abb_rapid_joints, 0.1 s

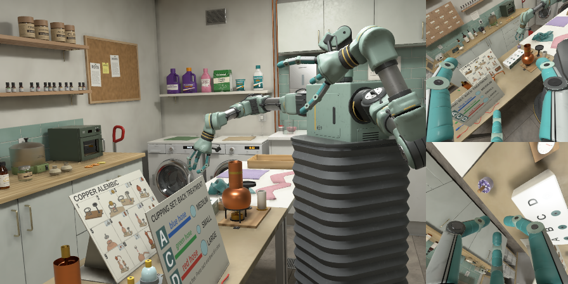R joints 87 83 -100 108 85 -76 -22, 458 -533 204, 36 -20 -91, 26 96 -10, 29, tips 0 -23 147, 19 11 147, -19 12 147. L joints 53 60 9 121 -95 108 -117, 373 262 570, 40 -82 -40, -86 -48 14, 142, tips 0 82 147, 71 -41 147, -71 -41 147. Torso joints 486. Base. Camera 1023 1321 569, -33 -93 -13, -94 34 -4
T_ROB_R: MoveAbsJ [87.3,83.2,-100.4,108.2,85.3,-76.2,-21.8], vmax, fine, tool0;
T_ROB_R: g_MoveTo 29.3;
T_ROB_R: Set_thumb [0.0,-23.1,146.8];
T_ROB_R: Set_index [19.1,11.4,146.8];
T_ROB_R: Set_middle [-19.3,11.5,146.8];
T_ROB_L: MoveAbsJ [53.2,60.2,9.5,120.6,-94.9,107.6,-117.4], vmax, fine, tool0;
T_ROB_L: g_MoveTo 142.1;
T_ROB_L: Set_thumb [0.0,82.0,146.6];
T_ROB_L: Set_index [71.1,-41.1,146.5];
T_ROB_L: Set_middle [-71.1,-41.0,146.5];
Set_torso [486.4];
Set_base [0.0,0.0,0.0];

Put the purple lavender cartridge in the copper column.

T_ROB_R: MoveAbsJ [88.9,76.7,-105.8,86.5,102.0,-74.2,-29.9], vmax, fine, tool0;
T_ROB_R: g_MoveTo 29.8;
T_ROB_R: Set_thumb [0.0,-23.4,147.2];
T_ROB_R: Set_index [19.4,11.7,147.0];
T_ROB_R: Set_middle [-19.6,11.8,146.9];
T_ROB_L: MoveAbsJ [53.2,60.2,9.5,120.6,-94.8,107.6,-117.4], vmax, fine, tool0;
Set_base [0.1,0.0,0.0];
